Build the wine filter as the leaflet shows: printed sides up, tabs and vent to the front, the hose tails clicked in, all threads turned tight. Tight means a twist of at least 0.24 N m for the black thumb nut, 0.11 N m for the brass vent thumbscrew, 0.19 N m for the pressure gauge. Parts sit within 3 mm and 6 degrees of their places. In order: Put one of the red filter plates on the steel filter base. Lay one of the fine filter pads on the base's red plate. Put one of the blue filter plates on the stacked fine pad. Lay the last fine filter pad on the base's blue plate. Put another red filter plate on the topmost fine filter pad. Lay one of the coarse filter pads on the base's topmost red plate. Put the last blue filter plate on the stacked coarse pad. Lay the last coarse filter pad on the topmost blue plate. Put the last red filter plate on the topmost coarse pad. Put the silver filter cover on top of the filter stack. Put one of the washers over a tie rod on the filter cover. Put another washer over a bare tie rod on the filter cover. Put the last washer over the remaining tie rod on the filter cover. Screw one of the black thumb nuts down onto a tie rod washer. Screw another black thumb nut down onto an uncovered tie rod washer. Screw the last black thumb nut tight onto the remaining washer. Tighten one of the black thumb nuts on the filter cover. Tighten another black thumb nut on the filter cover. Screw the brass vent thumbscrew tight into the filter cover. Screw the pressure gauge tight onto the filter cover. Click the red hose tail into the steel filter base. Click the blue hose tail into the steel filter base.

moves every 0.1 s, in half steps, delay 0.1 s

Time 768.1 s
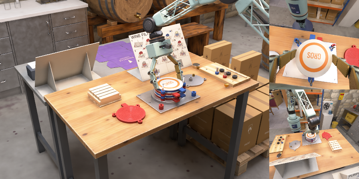C530 R543711637525590464418500443157e607577610

hold
R500504500500500500518
hold
hold
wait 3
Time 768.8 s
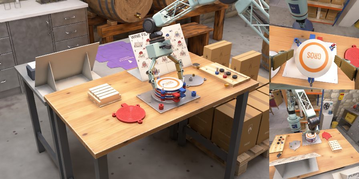C530 R543712637525590464418500443176e607578610

hold
hold
R500466500
R499430498
R495416496
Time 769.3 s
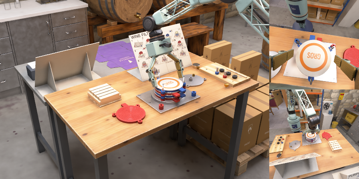C530 R543707637525590464418500443176e607577609

R488430491501496502500
R478454482498480508500
R472472475497464515500
R462490469497454518500
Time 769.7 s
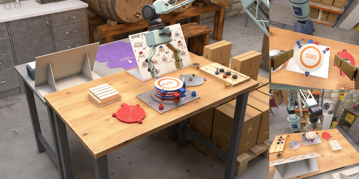C530 R539693634523591467424495435176e611570604

R458494462498450520500
R458496467499450522500
R463496468497452523500
R457496465499456522500
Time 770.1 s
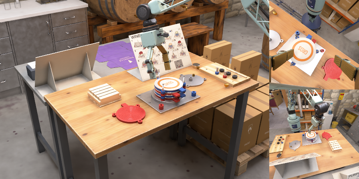C530 R531692627521594473457485411176e608568597

R451498459499458519500
R451502459501456518500
R453508462503456517500
R457516465502458515500
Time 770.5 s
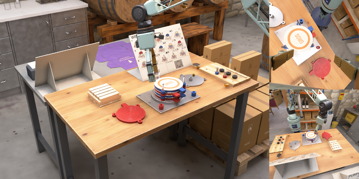C530 R519692617516597480497481402176e605567588

R461526467502458515500
R460536466503456517500
R455542461503452517500
R452546461503450517500
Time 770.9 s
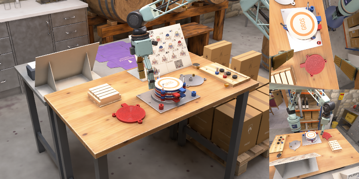C530 R511698611512598486529483406176e602568583

R453546462504450516500
R455544461506450515500
R455546461507450512500
R455546461507448512500
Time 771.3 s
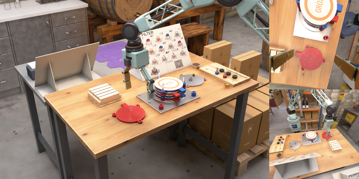C530 R500709602507599493565490425176e596572577

R454542464508450514500
R461538467507458512500
R470530476505468509500
R484516488504484507500
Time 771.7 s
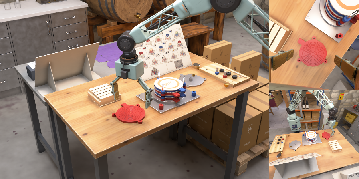C530 R491718594502600499588497453176e590576570

R495502496500496504500
hold
hold
hold
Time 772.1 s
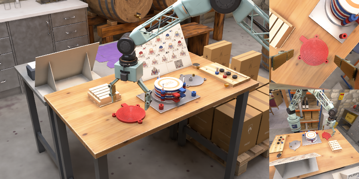C530 R490719593500600500590500457176e589576568

hold
hold
R501500502500480500500
R501500502500460500500
R500500500500448500500
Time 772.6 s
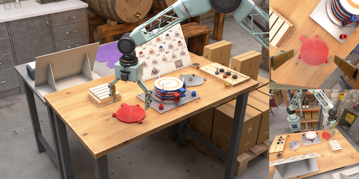C530 R490719593500600500594500467176e590576569

R500500500500440500500
R502500499500438500500
R502500499500440500500
R500500500500440500500
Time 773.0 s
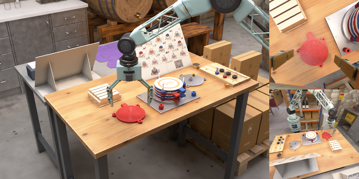C530 R490719593500600500599500513176e590576569

R500500500500442500500
R500500500500452500500
R500500500500464500500
R500500500500480500500
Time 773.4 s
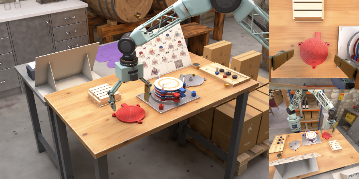C530 R490719593500600500587500549176e590576568

hold
hold
hold
hold
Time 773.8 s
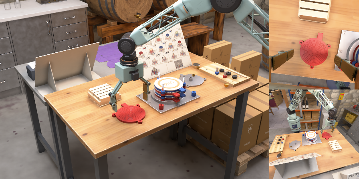C530 R490719593500600500583500556176e590576568

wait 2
R500528500
R498554501500500500496
R498564501
R500550500
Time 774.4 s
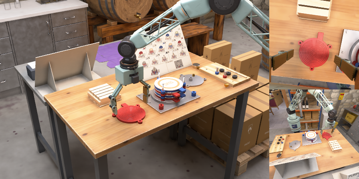C530 R490725593500600500583500556176e588579569

R500530500
hold
hold
R500500500500500500468
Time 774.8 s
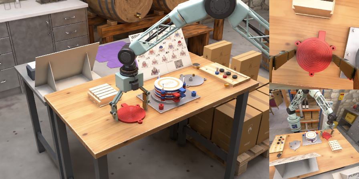C530 R490732593500600500583500556172e585582570

hold
hold
hold
hold
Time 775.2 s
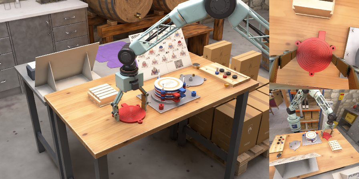C530 R490732593501600500583500556155e585582570

hold
R504466502500504500500
R509432508500514500500
R523410519500536500500
R532414528500558500500
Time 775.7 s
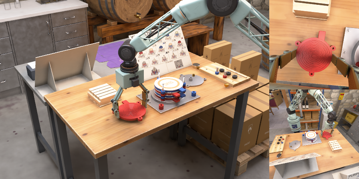C530 R491724594500600500585500552155e588578569

R537416532499568498500
R538418531499568498500
R538424531499562498500
R539426533501560497500
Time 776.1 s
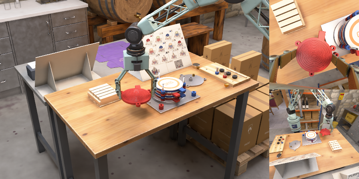C530 R499706601499600500600501505155e600566571

R538446534500560496500
R537472532498564497500
R538490534499566498500
R542496533501566497500
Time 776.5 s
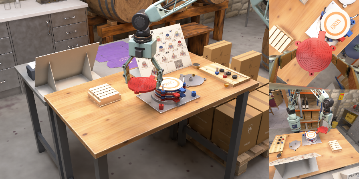C530 R507695608499600500590501457155e609559574

R540498534501568497500
R541500536501568497500
R544500537502568499500
R546500536502568499500
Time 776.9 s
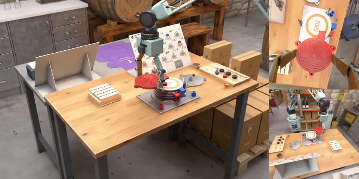C530 R516694615500600500556500417155e614555577

R542498533500568500500
R538500531499568498500
R539500533501566497500
R541500536501566497500
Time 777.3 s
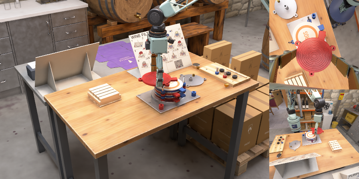C530 R526695623499600500504500400155e620552580

R542500538501568497500
R542502533499568498500
R538500531500568500500
R538498531502566499500
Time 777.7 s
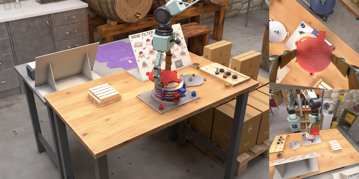C530 R536695632499600499447499415155e626549585

R532500528501556497500
R526500522501542497500
R515500510501522497500
R504498502502506499500
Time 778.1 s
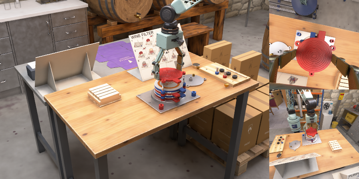C530 R542695637500600499420499441155e629548587

hold
hold
hold
hold
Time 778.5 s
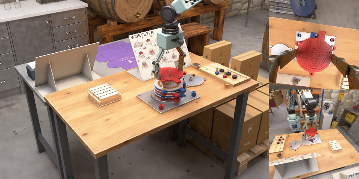C530 R543695637500600500418500443155e629548586

hold
R500512500
R500524500500502500500
R500528500
R500524500
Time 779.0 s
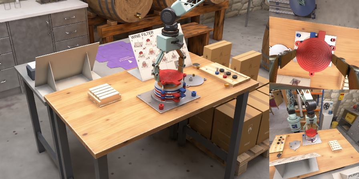C530 R543699637500600500417500444155e628549587

R500530500
R500538500
R500534500
R500522500
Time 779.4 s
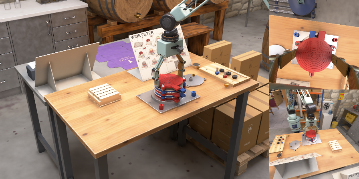C530 R543707637500600500417500444155e625551589

R502508499
hold
R500502500
hold
R500504500500500500521
